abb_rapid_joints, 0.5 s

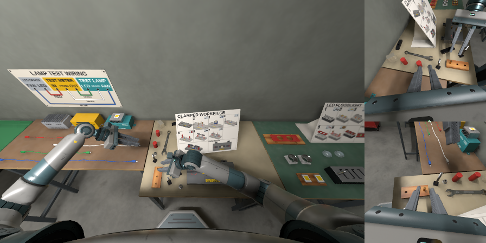R joints 23 20 -64 117 -148 65 -2, 410 121 92, 18 65 -74, 96 -27 -1, 32. L joints 11 50 -17 108 -94 70 -50, 529 275 165, 21 -67 -71, -95 -31 2, 21. Torso joints 930. Base. Head 0 48. Camera 133 2 793, 67 0 -75, 0 -100 0
T_ROB_R: MoveAbsJ [22.8,19.8,-64.0,117.5,-147.5,65.2,-2.5], vmax, fine, tool0;
T_ROB_R: g_MoveTo 32.0;
T_ROB_L: MoveAbsJ [11.4,50.1,-16.6,107.8,-94.1,69.9,-50.4], vmax, fine, tool0;
T_ROB_L: g_MoveTo 21.0;
Set_torso [929.5];
Set_base [0.0,0.0,0.0];
Set_head [-0.1,48.0];

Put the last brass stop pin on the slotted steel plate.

T_ROB_R: MoveAbsJ [22.4,19.6,-64.6,116.5,-147.4,64.2,-3.4], vmax, fine, tool0;
T_ROB_L: MoveAbsJ [11.3,50.0,-16.7,108.0,-94.5,69.7,-50.2], vmax, fine, tool0;
